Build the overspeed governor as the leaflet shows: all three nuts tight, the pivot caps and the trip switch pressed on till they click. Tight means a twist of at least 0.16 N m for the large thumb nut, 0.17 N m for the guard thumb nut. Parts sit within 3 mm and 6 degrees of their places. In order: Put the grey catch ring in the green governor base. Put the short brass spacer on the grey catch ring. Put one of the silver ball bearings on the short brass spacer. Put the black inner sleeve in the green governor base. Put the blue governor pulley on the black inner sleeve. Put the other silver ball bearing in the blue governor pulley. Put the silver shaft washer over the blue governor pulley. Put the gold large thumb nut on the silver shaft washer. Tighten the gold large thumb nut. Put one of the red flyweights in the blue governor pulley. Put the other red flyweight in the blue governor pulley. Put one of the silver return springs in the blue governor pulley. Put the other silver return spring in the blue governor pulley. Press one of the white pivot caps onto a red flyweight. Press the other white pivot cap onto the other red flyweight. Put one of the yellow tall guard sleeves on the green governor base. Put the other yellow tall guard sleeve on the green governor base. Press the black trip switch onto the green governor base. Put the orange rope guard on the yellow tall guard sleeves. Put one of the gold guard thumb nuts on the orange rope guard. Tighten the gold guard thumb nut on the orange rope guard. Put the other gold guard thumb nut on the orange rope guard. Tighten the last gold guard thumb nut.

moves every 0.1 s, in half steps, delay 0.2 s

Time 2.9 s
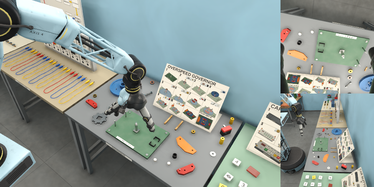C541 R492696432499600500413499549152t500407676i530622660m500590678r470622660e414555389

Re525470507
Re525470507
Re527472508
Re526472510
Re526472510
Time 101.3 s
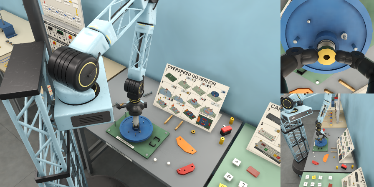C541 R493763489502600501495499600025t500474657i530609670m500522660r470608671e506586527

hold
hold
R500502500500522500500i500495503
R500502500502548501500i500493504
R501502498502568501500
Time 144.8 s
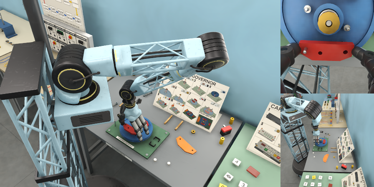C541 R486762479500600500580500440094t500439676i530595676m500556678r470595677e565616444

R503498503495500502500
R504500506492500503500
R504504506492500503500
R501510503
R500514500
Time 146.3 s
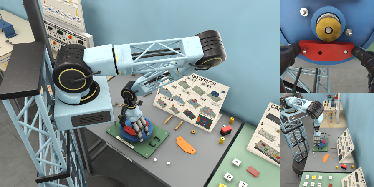C541 R487766479498600495580498440094t500439676i530595676m500556678r470595677e565617450

hold
R500500500t500517499m500475498
Rt500506500m500491500
Rt500499500m500501500
hold
Rt500499500
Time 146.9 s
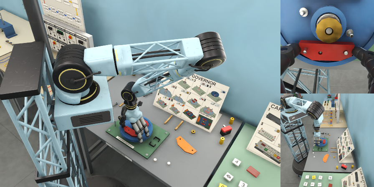C541 R487767479498600495580498440094t500439676i530595676m500557678r470595677e565619450

Rm500501500
Rt500496500i500511494m500503500r500511494
Rt500496500i500515492m500504500r500515492
Rt500494500i500518489m500507500r500517490
Ri500517488m500505500r500516489
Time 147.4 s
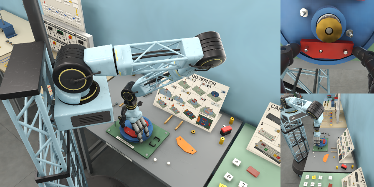C541 R487767479498600495580498440097t500438676i530597676m500558678r470597676e565618450

R500496500i500514490r500514490
R500492500i500510493r500511492
R500486500t500501499i500506496r500506495
R500482500t500502499i500502498r500503498e500484496
R501484498r500502498e500484496
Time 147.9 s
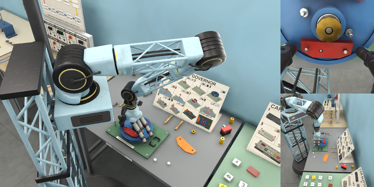C541 R487766479498600495580498440110t500431676i530622659m500564678r470622660e565618450

R501490498e500492496
R500498500e501498498
Re500502500
hold
R500496500500498500500t500501500m500498500
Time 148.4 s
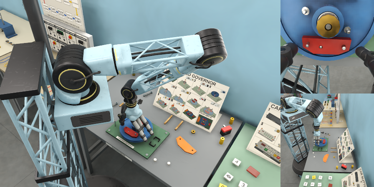C541 R487763479498600495580498440108t500433676i530624657m500564678r470625657e565615449

R496482505500492500500t500505500m500495500
R492466514500482500500t500508500m500491500
R484456526500466500500t500511500m500489500
R477456536502454501500t500509500m500488500
R471462544502444501500t500507500m500488497e462440595
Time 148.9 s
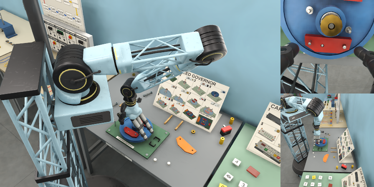C541 R486760480498600495583498445100t500437676i530624657m500560678r470625657e564611452

R468472547501440503500t500506500m500489492e455446600
R467484549501438503500t500506500m500489487e450458602
R469494550501438503500t500508497m500490486e443468602
R467502549501438503500t500510492m500490490e442474599
R466506551501438503500t500511487m500490495e440478596
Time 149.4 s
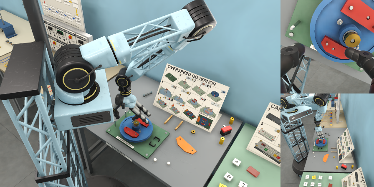C541 R479752491500600496599500489070t500447676i530624657m500540670r470625657e554597476

R466510551501438503500t500511485m500490498e434482593
R469512550501438503500t500510489m500490499e433484586
R469514550501438503500t500508494m500495500e430486583
R468516547501438503500t500506498m500495500
R470520548502438501500t500505500m500496500
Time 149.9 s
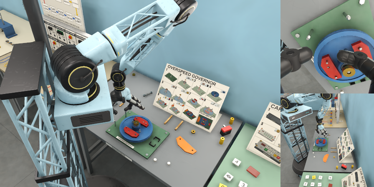C541 R471754503500600496590502543037t500465660i530624657m500525660r470625657e538591500

R470520548502440501500t500504501m500497500
R470520548502440501500t500505501
R471520546501438503500t500505501e417492564
R470522543501438503500t500505500e417498559
R471524544502438501500t500501500e413498557
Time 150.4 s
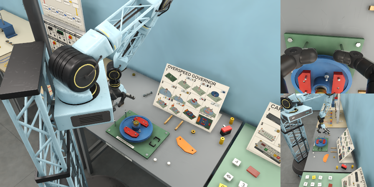C541 R463759515500600498555502583024t500472658i530624657m500520660r470625657e518589519

R471524544502438501500t500501499i500499501m500496499r500498502e409500556
R472524542502438501500t500501500i500501500m500499500r500499500e409498551
R475524541502440501500t500501500m500499500e407504546
R475524541503440499500t500502500m500502500r500501499e407506542
R473524541503438499500t500502500e409506538
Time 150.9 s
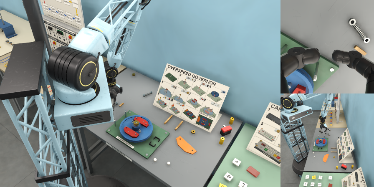C541 R456765526499600498503502600019t500476658i530624657m500518660r470624658e496588534

R474524539501438498500e413508533
R477524536500442500500e417510529
R479522532500448500500
R484522526503458499500
R488522517503472499500
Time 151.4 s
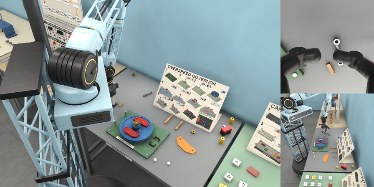C541 R450772536500600499451501587019t500478658i530624658m500520660r470625657e473590543

R497514507502486501500
R499506502500496500500
R500500500
hold
hold
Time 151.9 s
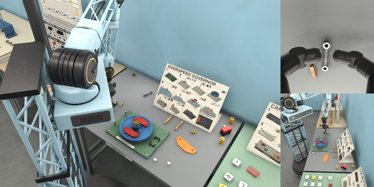C541 R447776540500600500433500574019t500478658i530624658m500520660r470625657e465593546

R501516498
R499530497
R500534496
R501526498
R501514498
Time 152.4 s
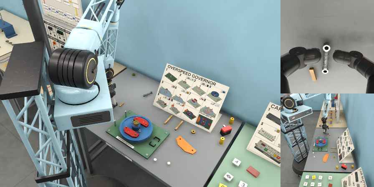C541 R447779540500600500433500575019t500478658i530624658m500520660r470625657e465596547

hold
hold
hold
Rt500503500m500497500
R500500500t500505500m500495500
hold
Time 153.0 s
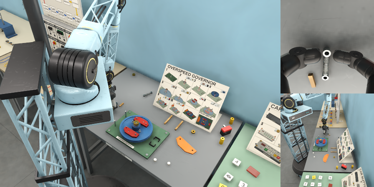C541 R447783540500600500433500575019t500478658i530624658m500520660r470625657e466600547

Rt500504500m500495500
Rt500504500m500495500
Rm500495500
Rt500499500m500499500
Rt500502498i500499501m500495497r500497503
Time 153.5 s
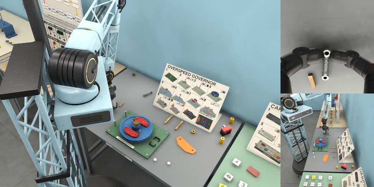C541 R447783540500600500433500575007t500483658i530624658m500514660r470625657e466600547

Ri500497502r500494505
Rt500504498i500496503m500495498r500494505
Ri500496503m500494497
Rt500505498i500492506m500493497r500494505
Rt500505497i500492506m500492496r500493505
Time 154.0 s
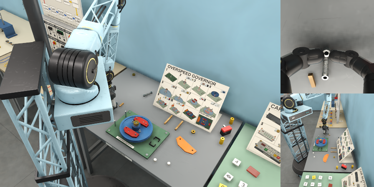C541 R447783540500600500433500575007t500483658i530620661m500513660r470619662e466600547

Ri500492506r500493505
R498492499t500506496i500492505m500491495
R499482497500498500500i500493504m500490495r500494503
R494470493502494501500t500507496i500494503m500489494r500494504
R493460486503488499500i500494503m500488494r500493504
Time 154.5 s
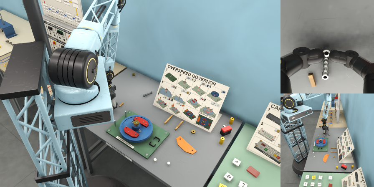C541 R447782540500600500433500575007t500483658i530609669m500513660r470611667e466599547

R505448465501486498500t500508496i500495503r500493504e518454484
R520442445501486498500t500508495i500495503m500487493r500494503e541450477
R539440428500490500500t500509495i500495503m500486492r500494503e567452468
R547444420500492500500i500495503r500495503e575456465
R551450415500492500500
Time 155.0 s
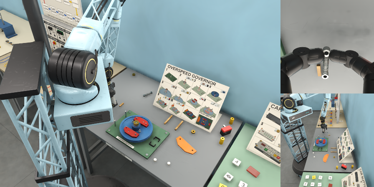C541 R449770532501600501426500567007t500483658i530601673m500513660r470601673e470590544

R554458413500492500500i500497501r500496502
R560466411498494499500
R561474409498494499500
R560486406498494499500e590506455
R561498407
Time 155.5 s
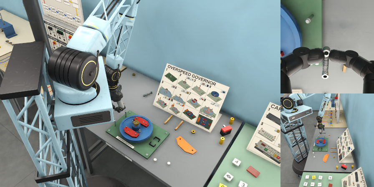C541 R462759510501600502422500562006t500483658i530595676m500513660r470595676e491581534

R561510413497498501500
R552518423497498501500
R539518443
R527516459498498499500
R516510479
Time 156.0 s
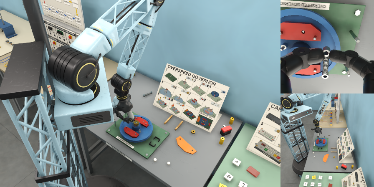C541 R476760489500600501420500560006t500483659i530595676m500513660r470595676e513586522

hold
hold
hold
R499502497502502496500
R499504497502502495500e500514504
